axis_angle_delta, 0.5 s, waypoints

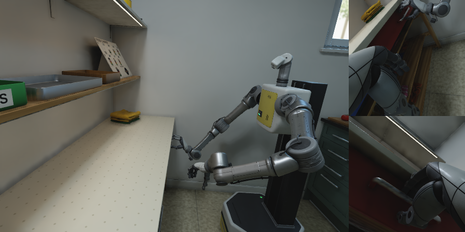R 732 -175 716, 100 -3 -7, 7 0 100, 38, tips 14 24 134, 25 78 135, 7 78 135, -11 78 131. L 555 303 705, 8 -11 -99, -54 83 -14, 78, tips 11 -4 134, 25 -98 135, 7 -98 135, -11 -99 131. Base. Camera 722 1230 1313, -1 -97 -26, -100 -1 7

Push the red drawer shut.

right position: -4.3 0.1 -0.1; rotation: -0.73 -0.64 -0.23 0.4; gripper: 3.7; thumb: 0.0 0.0 0.0; index: 0.0 0.0 0.0; middle: 0.0 0.0 0.0; ring: 0.0 0.0 0.0
left position: 0.0 0.0 0.0; gripper: 7.8; thumb: 0.0 0.0 0.0; index: 0.0 0.0 0.0; middle: 0.0 0.0 0.0; ring: 0.0 0.0 0.0
base: 0.0 0.0 0.0
